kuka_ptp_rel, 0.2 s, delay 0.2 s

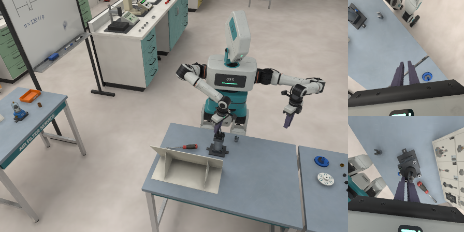R joints 121 10 -121 97 -57 72 16, 404 -51 167, -8 -11 -99, 81 -59 -1, 9. L joints 99 76 -76 114 -79 109 -89, 374 370 257, 1 0 -100, -78 63 -1, 14. Torso joints 369. Base. Camera 1636 -54 1348, -74 -17 -65, -20 98 -3

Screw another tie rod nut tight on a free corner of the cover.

R: PTP_REL {A1 0.80, A2 0.37, A3 -1.51, A4 -0.13, A5 2.47, A6 -1.59, A7 11.10}
R: GRIP(0.4)
